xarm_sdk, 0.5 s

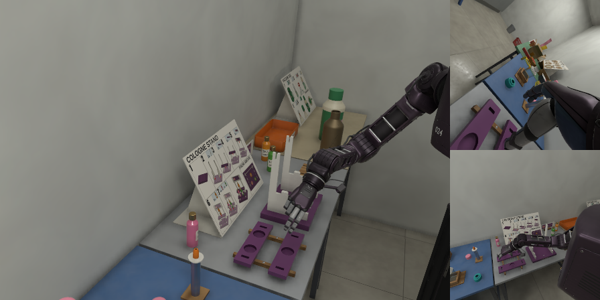R 499 -17 165, 34 -6 -94, 52 85 13, 74, tips 13 -4 105, 20 83 106, 5 82 105, -8 34 55, -18 33 50. Base. Camera 807 890 816, -10 -90 -42, -100 9 4
arm.set_servo_cartesian([498.8, -17.4, 164.8, 172.1, 18.4, 146.1])
arm.set_gripper_position(782)
arm.move_thumb(12.8, -4.4, 104.7)
arm.move_index(20.1, 82.5, 105.5)
arm.move_middle(5.2, 82.2, 105.2)
arm.move_ring(-8.4, 34.2, 55.1)
arm.move_little(-18.1, 32.6, 49.7)
base.move(0.0, 0.0, 0.0)

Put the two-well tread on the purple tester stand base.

arm.set_servo_cartesian([520.9, -37.1, 159.1, 169.5, 8.8, 129.8])
arm.set_gripper_position(776)
arm.move_thumb(12.9, -4.3, 104.7)
arm.move_index(20.0, 82.1, 105.4)
arm.move_middle(5.2, 82.4, 105.2)
arm.move_ring(-8.4, 34.2, 55.3)
arm.move_little(-17.9, 32.5, 49.5)
base.move(0.0, 0.2, 0.0)
